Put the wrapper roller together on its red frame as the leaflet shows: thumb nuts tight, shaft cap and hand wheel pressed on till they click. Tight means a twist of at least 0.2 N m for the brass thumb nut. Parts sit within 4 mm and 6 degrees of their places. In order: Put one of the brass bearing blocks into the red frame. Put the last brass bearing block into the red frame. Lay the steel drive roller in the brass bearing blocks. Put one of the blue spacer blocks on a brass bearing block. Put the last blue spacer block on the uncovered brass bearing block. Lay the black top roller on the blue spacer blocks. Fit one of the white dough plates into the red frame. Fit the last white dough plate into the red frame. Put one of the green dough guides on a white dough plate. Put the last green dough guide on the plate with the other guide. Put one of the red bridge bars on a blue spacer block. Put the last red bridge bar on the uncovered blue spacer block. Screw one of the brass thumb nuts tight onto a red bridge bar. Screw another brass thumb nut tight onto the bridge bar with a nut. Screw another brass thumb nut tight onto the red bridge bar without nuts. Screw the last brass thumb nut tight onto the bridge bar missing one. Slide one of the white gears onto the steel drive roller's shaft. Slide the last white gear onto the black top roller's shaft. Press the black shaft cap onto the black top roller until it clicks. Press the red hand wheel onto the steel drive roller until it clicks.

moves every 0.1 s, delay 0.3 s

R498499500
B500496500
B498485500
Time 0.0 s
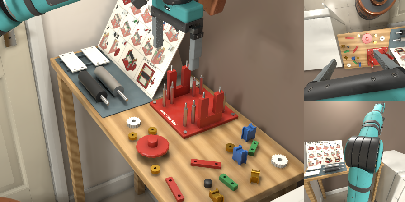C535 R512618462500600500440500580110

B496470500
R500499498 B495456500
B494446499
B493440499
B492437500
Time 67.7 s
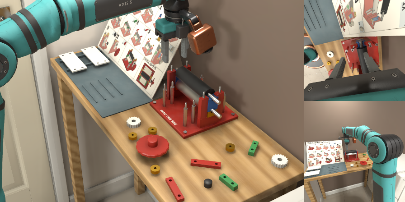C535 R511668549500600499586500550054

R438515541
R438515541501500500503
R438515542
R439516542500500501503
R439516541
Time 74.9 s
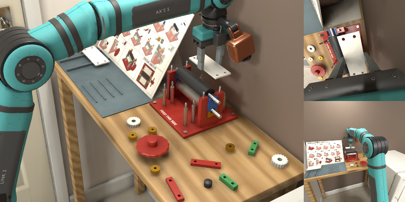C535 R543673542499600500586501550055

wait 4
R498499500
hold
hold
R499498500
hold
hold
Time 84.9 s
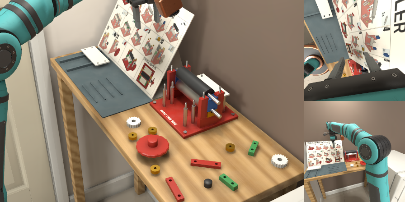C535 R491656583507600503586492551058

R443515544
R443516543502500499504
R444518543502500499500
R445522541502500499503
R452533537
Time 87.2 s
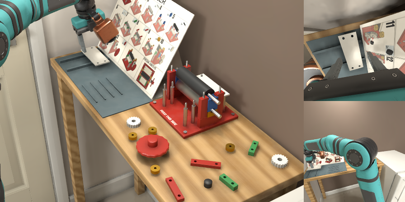C535 R447695618512599507586487550074

R498510498
R497521497
R497528498
R498525498
R499516499
hold
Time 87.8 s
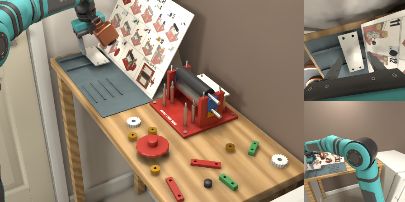C535 R446700617512599507586487550074

hold
hold
R500499498501500500470
hold
hold
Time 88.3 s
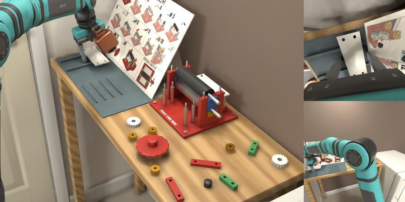C535 R446705617512599507586487550074

hold
R500498499
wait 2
R502485497
R505473492
R516465478500500499500
R528466463
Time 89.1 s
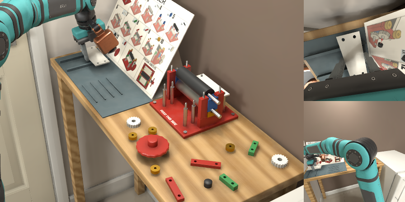C535 R446705617512599507586486550054

R538470452
R542473447500500499500
R543474445
R543474445
R544474444501500499500
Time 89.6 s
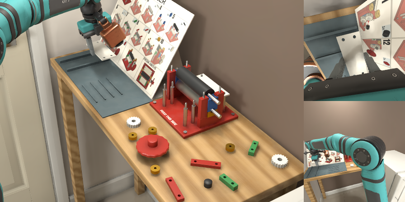C535 R457692604512599508585486550054

R544475444
R544475444501500498500
R543475445
R543474445
R543474445
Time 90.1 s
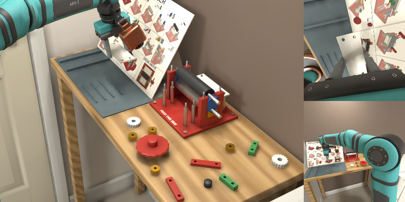C535 R474683583513599509585484550054

R544474445
R544474444500500498500
R544475444
R543475444
R543475445
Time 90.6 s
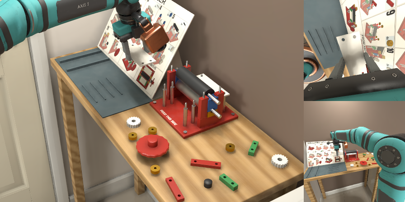C535 R491673562514599509585483550054

R543476445500501499500
R544481445
R543491446500500498500
R536514455
R526535467
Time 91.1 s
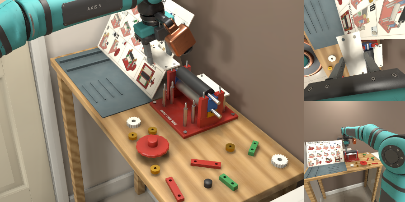C535 R509664541515598510585482550054

R514545481
R506542491
R501528496
hold
hold
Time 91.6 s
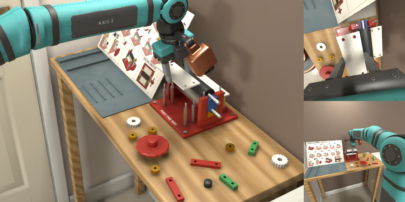C535 R519675528516598510584481550054

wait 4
R499499500
R499499501
hold
hold
hold
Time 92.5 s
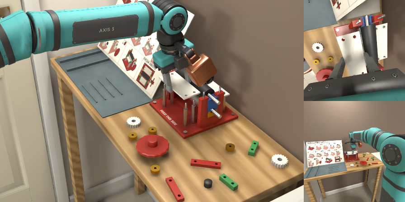C535 R519679528517598509584481550054

hold
R499500499
R499502499
R499504500
R499505500
R499506500
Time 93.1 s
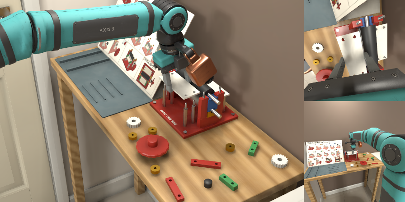C535 R519680528516598509584481550054

R500506500
R500506500
R500506500
R500506500
R500506500
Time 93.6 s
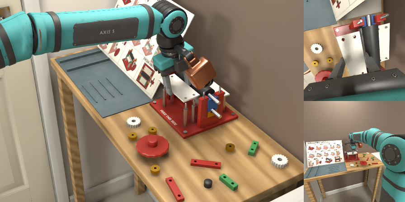C535 R519682528517598510584481550054

R500506500
R500506500
R499506500
R499506499
R499506499
